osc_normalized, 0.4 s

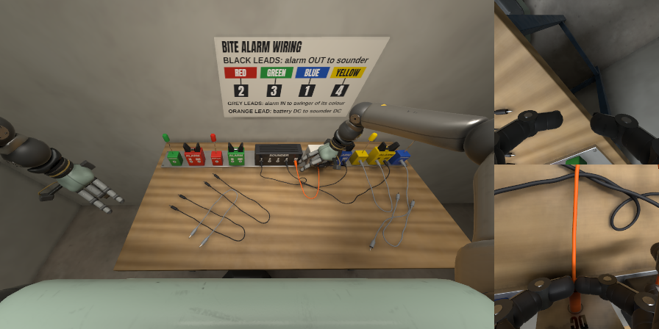R 604 -331 44, 4 18 -98, -4 98 18, 0, tips 0 -11 130, 23 80 144, 0 6 132, -23 79 144. L 429 520 127, 8 -13 -99, 64 77 -5, 24, tips 0 22 129, 23 -101 131, 0 -20 131, -23 -102 130. Base. Head 0 52. Camera 131 1 664, 62 0 -79, 0 -100 0

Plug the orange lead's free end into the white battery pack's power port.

[0.000, 0.000, 0.000, 0.000, 0.000, 0.000, 0.59, 0.000, -0.074, 0.015, 0.000, 0.092, -0.066, 0.000, 0.112, 0.022, 0.000, 0.088, -0.061, 0.000, 0.000, 0.000, 0.000, 0.000, 0.000, 0.61, 0.000, 0.000, 0.000, 0.000, 0.000, 0.000, 0.000, 0.000, 0.000, 0.000, 0.000, 0.000, 0.000, 0.000, 0.000, 0.000, 0.000]
